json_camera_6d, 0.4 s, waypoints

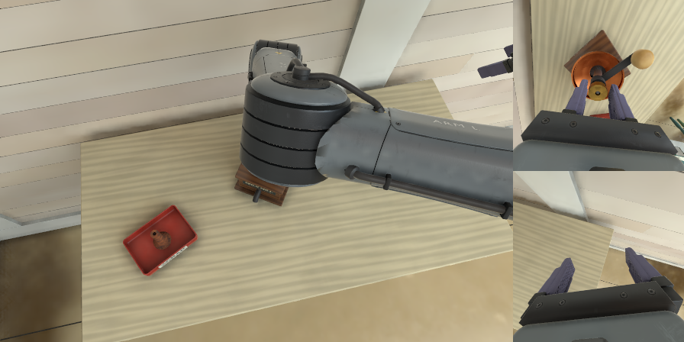R 621 -282 876, -25 -3 97, 79 -58 19, 94. L 30 -67 845, 0 40 91, 33 86 -38, 40. Base. Camera 955, 0 -40 -92
{"right": {"position": [0.621, -0.282, 0.876], "rotation": [-0.558, -0.812, -0.168, 0.791, -0.582, 0.189], "gripper": 0.094}, "left": {"position": [0.030, -0.067, 0.845], "rotation": [0.942, -0.307, 0.135, 0.335, 0.862, -0.381], "gripper": 0.040}, "base": [0.000, 0.000, 0.000]}

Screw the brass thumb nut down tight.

{"right": {"position": [0.621, -0.282, 0.876], "rotation": [-0.558, -0.812, -0.169, 0.791, -0.583, 0.188], "gripper": 0.094}, "left": {"position": [0.030, -0.068, 0.844], "rotation": [0.608, -0.726, 0.320, 0.794, 0.556, -0.248], "gripper": 0.040}, "base": [0.000, 0.000, 0.000]}
